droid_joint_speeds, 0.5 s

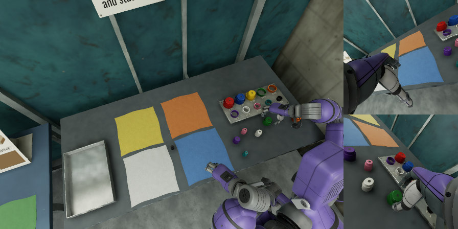R joints 145 61 -58 122 -94 101 -128, 512 -213 58, 0 0 -100, 100 9 0, 56, tips 15 11 125, 23 82 126, 6 82 125, -10 40 66. L joints 170 58 -61 111 99 -115 54, 451 236 176, 0 0 -100, -100 0 0, 96, tips 15 12 123, 21 -106 124, 4 -106 125, -13 -107 122. Torso joints 111. Base. Camera 440 429 989, 41 -23 -88, -61 -79 -8

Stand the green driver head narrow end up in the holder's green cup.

[-0.02, 0.05, -0.06, 0.06, -0.02, -0.08, 0.02, 0.42, 0.000, 0.000, 0.000, 0.000, 0.000, 0.000, 0.000, 0.000, 0.000, 0.000, 0.000, 0.000, 0.00, 0.00, 0.00, 0.00, 0.00, 0.00, 0.00, 0.00, 0.000, 0.000, 0.000, 0.000, 0.000, 0.000, 0.000, 0.000, 0.000, 0.000, 0.000, 0.000, 0.000, 0.000, 0.000, 0.000]
